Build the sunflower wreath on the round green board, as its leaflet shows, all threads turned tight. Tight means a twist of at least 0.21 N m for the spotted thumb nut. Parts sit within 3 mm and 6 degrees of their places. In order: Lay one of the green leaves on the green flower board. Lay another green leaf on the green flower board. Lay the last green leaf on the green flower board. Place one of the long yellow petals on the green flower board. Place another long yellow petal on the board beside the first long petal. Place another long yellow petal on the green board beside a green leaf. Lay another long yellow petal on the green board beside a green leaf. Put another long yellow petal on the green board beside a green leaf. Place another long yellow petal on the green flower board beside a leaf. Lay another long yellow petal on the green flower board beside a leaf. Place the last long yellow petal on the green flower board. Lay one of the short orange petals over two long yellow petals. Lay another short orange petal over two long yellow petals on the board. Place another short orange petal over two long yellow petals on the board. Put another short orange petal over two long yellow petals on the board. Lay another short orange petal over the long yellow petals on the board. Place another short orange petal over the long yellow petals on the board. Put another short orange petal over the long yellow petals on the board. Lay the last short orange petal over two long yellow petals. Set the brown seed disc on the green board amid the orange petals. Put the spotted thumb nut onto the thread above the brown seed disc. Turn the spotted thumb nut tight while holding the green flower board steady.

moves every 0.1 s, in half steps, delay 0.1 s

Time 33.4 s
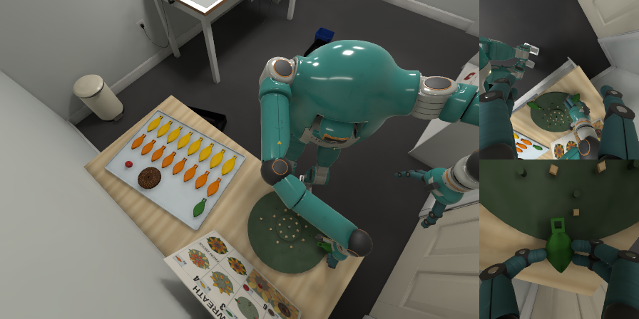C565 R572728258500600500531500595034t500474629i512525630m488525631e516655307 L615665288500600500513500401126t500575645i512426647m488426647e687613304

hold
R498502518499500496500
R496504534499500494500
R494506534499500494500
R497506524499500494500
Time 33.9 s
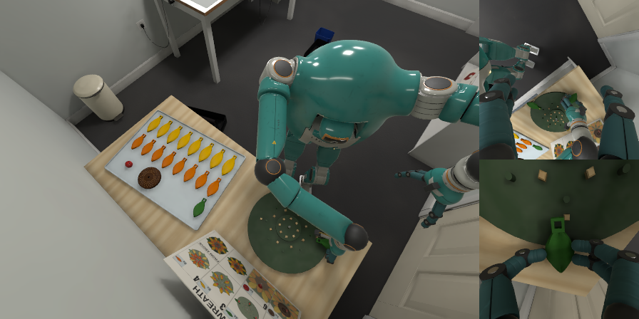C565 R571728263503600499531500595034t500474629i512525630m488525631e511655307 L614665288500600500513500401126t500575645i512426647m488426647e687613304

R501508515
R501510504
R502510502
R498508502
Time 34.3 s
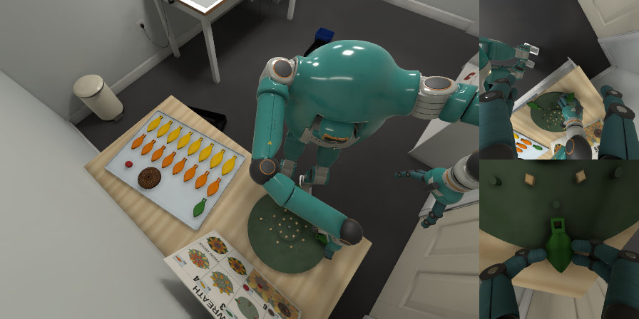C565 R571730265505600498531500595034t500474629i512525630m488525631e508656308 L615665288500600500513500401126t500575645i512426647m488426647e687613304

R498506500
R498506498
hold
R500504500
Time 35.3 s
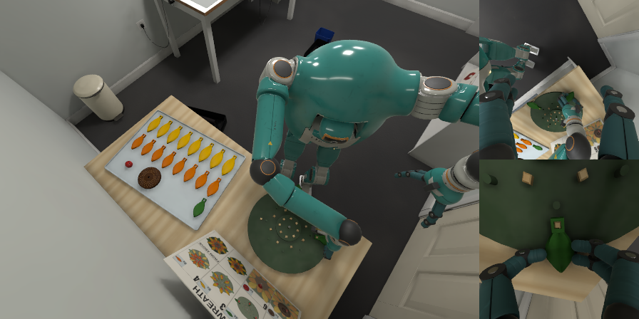C565 R571732265505600499531500595034t500474629i512525630m488525631e508657308 L615665288500600500513500401126t500575645i512426647m488426647e687613304

R500500500t500497500i500503500m500503500
Rt500496500i500504500m500504500
Ri500503500
Ri500502500
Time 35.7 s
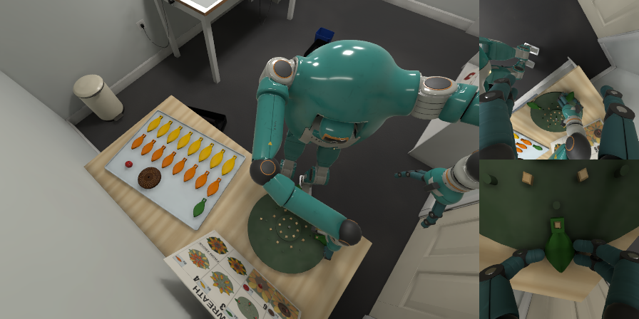C565 R571732265505600499531500595039t500471629i512527630m488528631e508657308 L615665288500600500513500401126t500575645i512426647m488426647e687613304

hold
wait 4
R502488500501500506500
R500472500502500511500i500501501
R491456502503500507500
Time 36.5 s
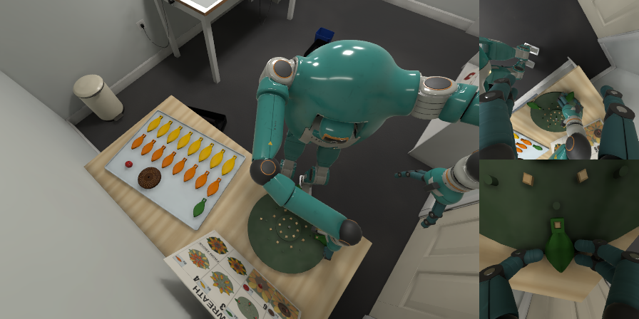C565 R571732265505600499531500595043t500469629i512529630m488529631e509657308 L614665288500600500513500401126t500575645i512426647m488426647e687613304

R474450506502504502500i500501500
R439454515502518500500
R406464524500534500500e407468520
R383480529500546500500e390474534
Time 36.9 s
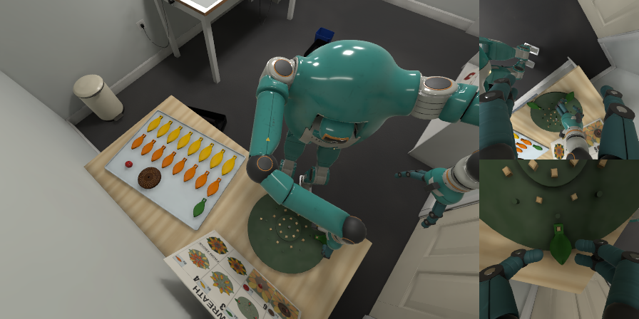C565 R565721267500600500536500593043t500469629i512530631m488529631e503650308 L615665288500600500513500401126t500575645i512426647m488426647e687613304

R372492532500554500500e387482546
R369498534502558500500
R369502534502556500500
R370500532502556500500
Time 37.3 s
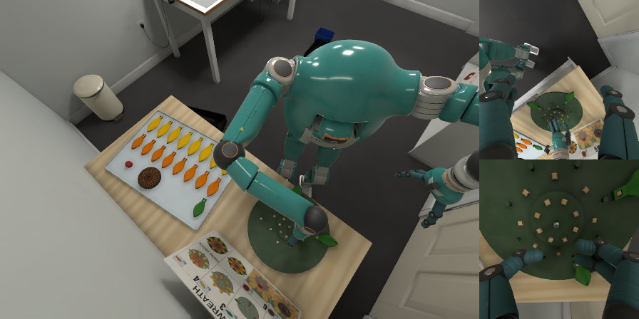C565 R538719273500600499568500573043t500469629i512530630m488529631e479646318 L614665288500600500513500401126t500575645i512426647m488426647e687613304

R367500533500556500500
R369500534500556500500
R369500534502556500500
R370500532502556500500e441478579
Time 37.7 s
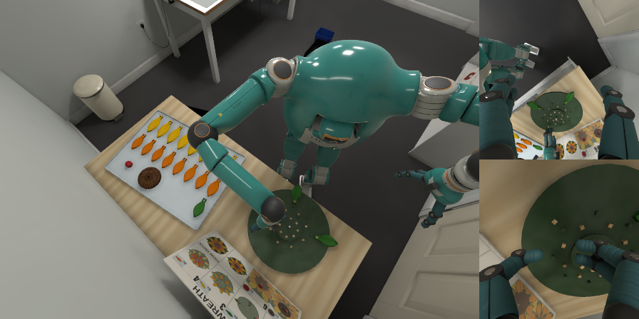C565 R510719280500600499592500539043t500469629i512530630m488529631e460644334 L614665288500600500513500401126t500575645i512426647m488426647e687613304

R370500532500556500500
R368500531500556500500
R367500533500556502500
R370508532500556502500
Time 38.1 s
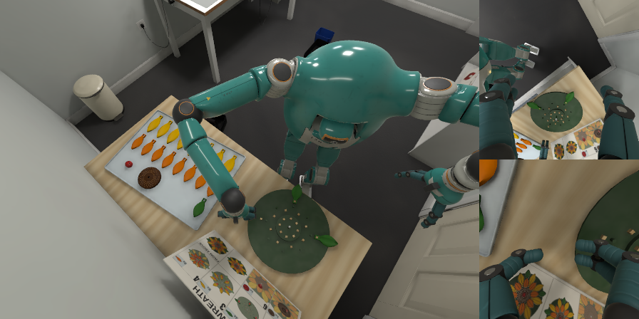C565 R481719287501600500600499498043t500469629i512530630m488529631e448640351 L615665288500600500513500401126t500575645i512426647m488426647e687614304

R372516530500554500500
R385520529500548500500
R402522527500542500500
R428520518500524502500
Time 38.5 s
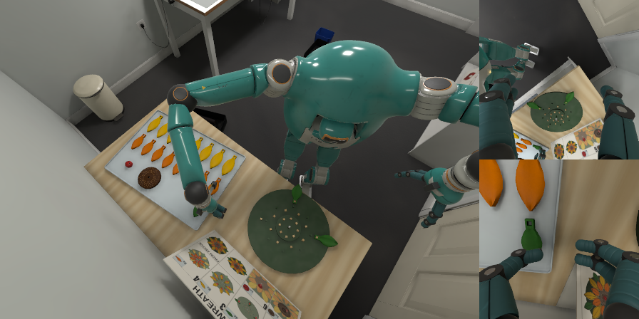C565 R454722293501600500591499459043t500469629i512530630m488529631e443639364 L614665288500600500513500401126t500575645i512426647m488426647e687613304

R453516510502508502500e500500502
R479512503
R494508501500500500500
hold
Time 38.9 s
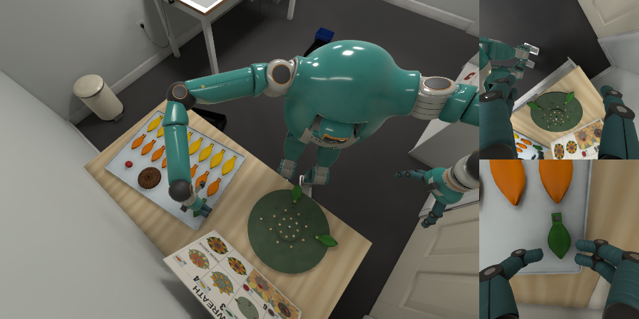C565 R443725296500600500586500449043t500469629i512530630m488529631e443639366 L614665288500600500513500401126t500575645i512426647m488426647e687613304

R500502500
hold
hold
hold
R502512500500496500500
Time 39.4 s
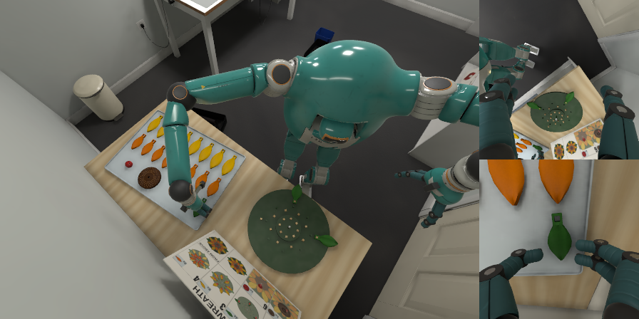C565 R443726296500600500586500449043t500469629i512530630m488529631e443639366 L615665288500600500513500401126t500575645i512426647m488426647e687613304

R504522501500492500500
R502528502500492500500
R500526502
R500526502
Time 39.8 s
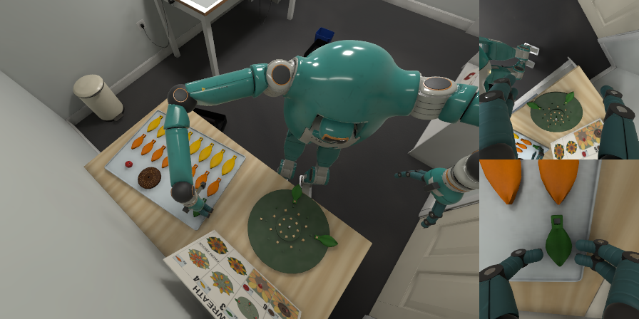C565 R444730296500600500588500453043t500469629i512530630m488529631e443641365 L615665288500600500513500401126t500575645i512426647m488426647e687613304

R500524500
R500514500
hold
hold
Rt500506500i500495500m500496500
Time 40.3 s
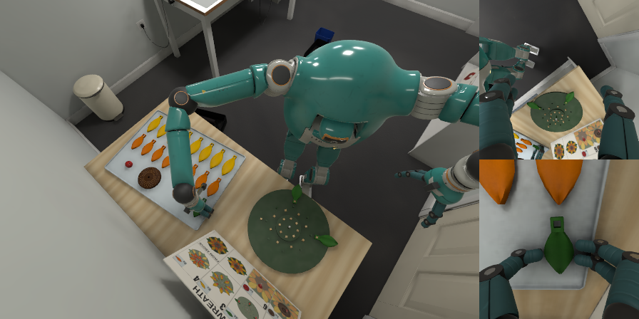C565 R444734296500600500588499453043t500469629i512530630m488529630e443643364 L615665288500600500513500401126t500575645i512426647m488426647e687613304

hold
Rm500496500
Rt500498500m500501500
Rt500500499i500499500m500499500
Rt500502499i500498499m500498499
Rm500498500
Rt500503500m500497500
Ri500498500
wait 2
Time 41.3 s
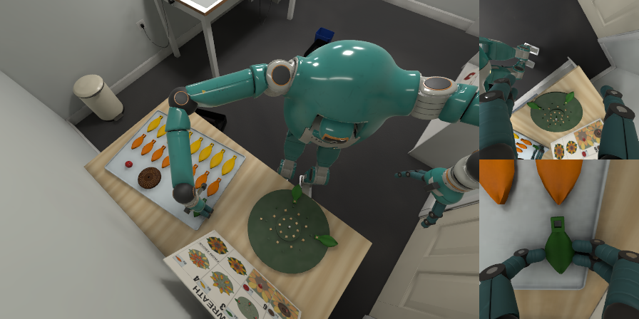C565 R444734296500600500588500453036t500473629i512525630m488526630e443643364 L615665288500600500513500401126t500575645i512426647m488426647e687613304

R500490500
R502476498500498500500
R515460495500490500500t500503499i500497499m500497499
R534454493500476500500
R550460487500448500500
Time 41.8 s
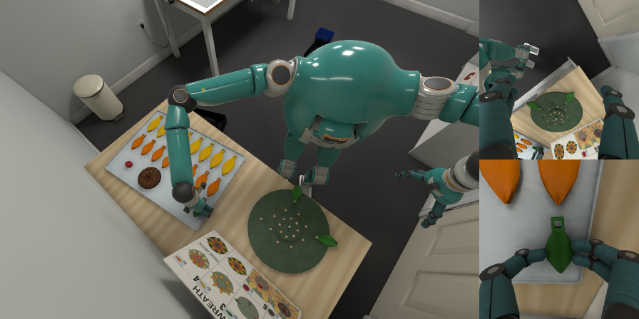C565 R445729296500600500590500456034t500474629i512524630m488525630e443641365 L614665288500600500513500401126t500575645i512426647m488426647e687613304

R558474487502420500500
R559484485502402500500
R555490486500394500500e506496481
R550496487500392498500e507498479
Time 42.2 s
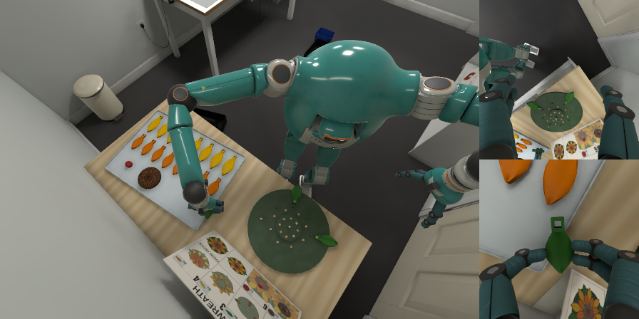C565 R455723294500600500600500497034t500474629i512524630m488525630e444639363 L615665288500600500513500401126t500575645i512426647m488426647e687613304

R546498488500392498500e506502481
R541502491500390500500e506506483
R539500490500390500500
R537504492500390500500
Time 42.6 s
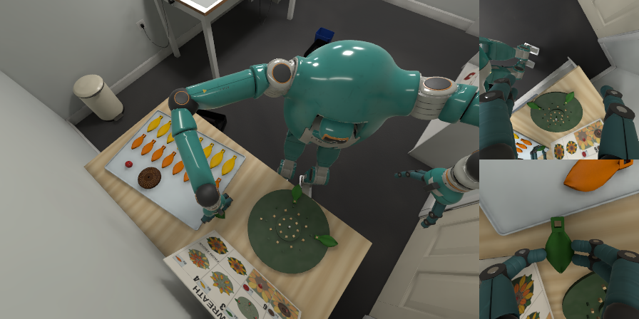C565 R466722291500600500564500577034t500474629i512524630m488525630e445639359 L614665288500600500513500401126t500575645i512426647m488426647e687613304

R535504492500390498500
R533502491500390500500
R530504493500392500500
R530506495500390500500e508502481
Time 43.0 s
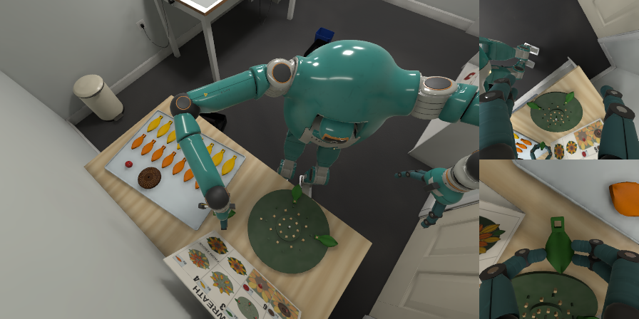C565 R474723289500600500489500599034t500474629i512524630m488525630e446641355 L614665288500600500513500401126t500575645i512426647m488426647e687613304

R528506494500390500500e508500481
R528504492500390500500e508502481
R528506494500390500500
R526504494500390500500
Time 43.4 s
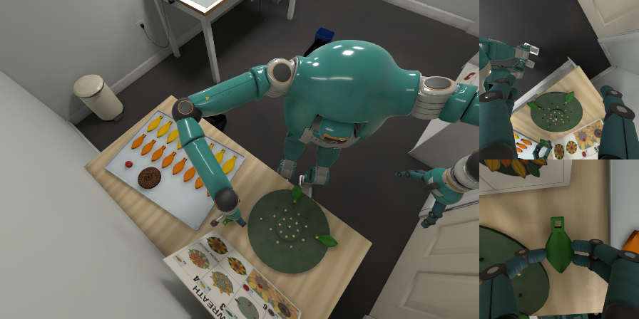C565 R480724288500600500420500560034t500474629i512524630m488525630e448642352 L615665288500600500513500401126t500575645i512426647m488426647e687613304

R524506495500390500500
R524506495500390500500
R524506493500390498500
R524504493500390500500e510500482
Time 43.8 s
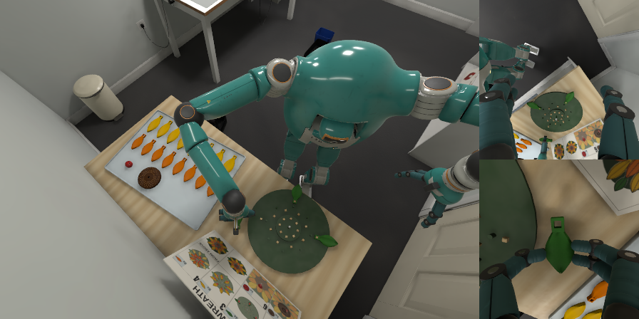C565 R485725286500600500401500484034t500474629i512524630m488525630e449644349 L614665288500600500513500401126t500575645i512426647m488426647e687613304

R522504495500394500500e510498482
R520504494500402500500
R517506496500414500500
R517506496500442500500
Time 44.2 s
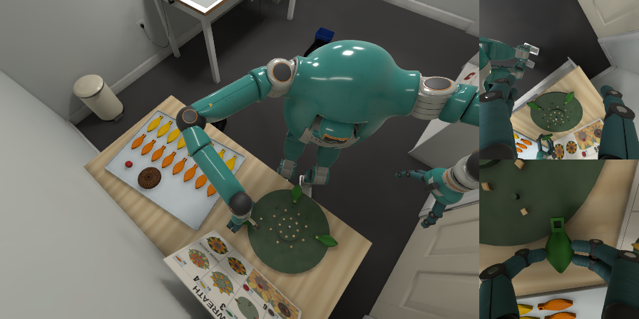C565 R490726285500600500435500424034t500474629i512524630m488525630e451644345 L615665288500600500513500401126t500575645i512426647m488426647e687613304

R517510496500466500500
R511510498500484500500
R502508500
hold
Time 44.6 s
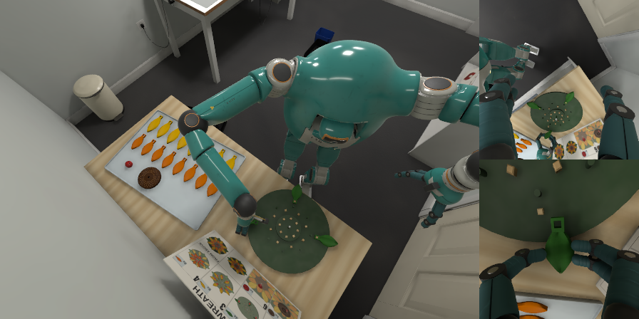C565 R493728284500600500468500405034t500474629i512524630m488525630e453646343 L615665288500600500513500401126t500575645i512426647m488426647e687613304

R500502500
hold
hold
hold
R514502509502500502500
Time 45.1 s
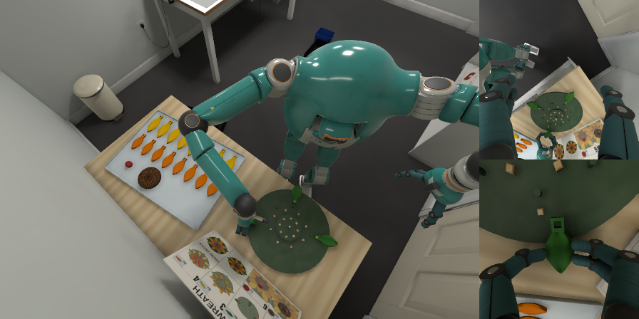C565 R494728284500600500468500405034t500474629i512524630m488525630e453646343 L615665288500600500513500401126t500575645i512426647m488426647e687613304

R526502520503500505500
R528502521503498507500
R519504515
R508508508
